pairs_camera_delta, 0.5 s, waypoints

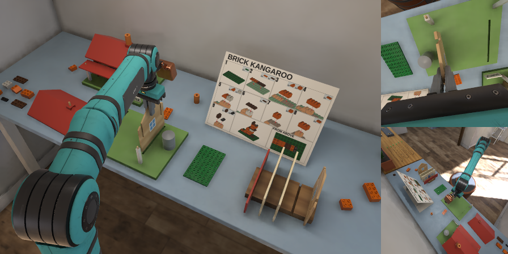R -142 -56 1147, 0 67 74, -89 -34 32, 5. Base. Camera 977, 0 -68 -74

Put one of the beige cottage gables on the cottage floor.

position x=+2 y=+1 z=-1 grip=-5 | base forward=+0 left=+0 turn_left=+0.0
